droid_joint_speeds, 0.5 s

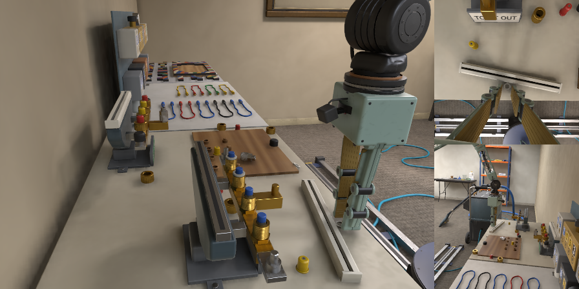R joints -15 55 101 1 25 22, 790 211 30, -1 0 -100, -13 -99 0, 28. Torso joints 191. Base. Camera 1117 659 379, -15 -91 -39, -99 16 1

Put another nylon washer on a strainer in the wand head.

[0.00, 0.02, -0.01, -0.01, -0.01, 0.01, 0.90, 0.000, 0.000, 0.000, 0.000]
